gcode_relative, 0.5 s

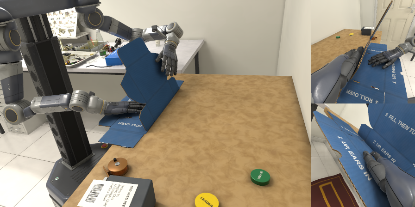R 453 40 708, 23 30 -92, 54 75 38, 31, tips 55 104 74, 27 145 94, 4 155 99, -18 146 96, -40 123 86. L 450 248 860, -27 -54 -80, -80 59 -13, 29, tips 57 -104 73, 27 -144 97, 5 -153 102, -18 -145 97, -39 -121 88. Base. Camera 1159 -523 1246, -62 63 -46, 75 65 -12

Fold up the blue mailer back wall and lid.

T1 G91 G1 X0.2 Y-0.1 Z-0.2 A0.0 B0.0 C0.0 S16.8
T1 M100 (thumb) -0.1 0.4 0.1
T1 M100 (index) -0.1 -1.3 1.6
T1 M100 (middle) -0.2 -2.5 1.8
T1 M100 (ring) 0.7 -2.2 1.9
T2 G91 G1 X-21.0 Y-11.3 Z-31.5 A25.6 B10.2 C-10.1 S30.8
T2 M100 (thumb) -0.7 0.6 1.4
